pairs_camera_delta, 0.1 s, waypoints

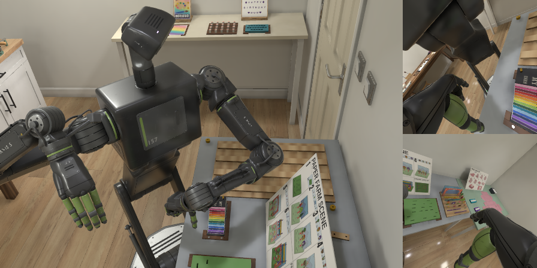R -262 169 858, 7 78 63, 56 49 -67, 96, tips 15 -12 123, 21 106 124, 4 106 125, -13 107 122, -28 104 102. L -59 276 1209, 5 78 63, 69 43 -58, 63, tips 15 5 124, 15 -101 125, 6 -43 74, -10 -40 66, -22 -39 60. Base. Camera 1069, -7 -78 -63

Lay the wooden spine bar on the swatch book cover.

R: position x=+0 y=+0 z=+0 rotation rx=-0.1 ry=+0.0 rz=+0.0 | L: position x=+55 y=-32 z=+34 rotation rx=-1.3 ry=-12.3 rz=-10.6 grip=-30 thumb thumb_x=+1 thumb_y=-21 thumb_z=-18 index index_x=+1 index_y=+22 index_z=-18 middle middle_x=+0 middle_y=+0 middle_z=+0 ring ring_x=+0 ring_y=+0 ring_z=+0 little little_x=+1 little_y=+0 little_z=-1 | base forward=+0 left=+0 turn_left=+0.0
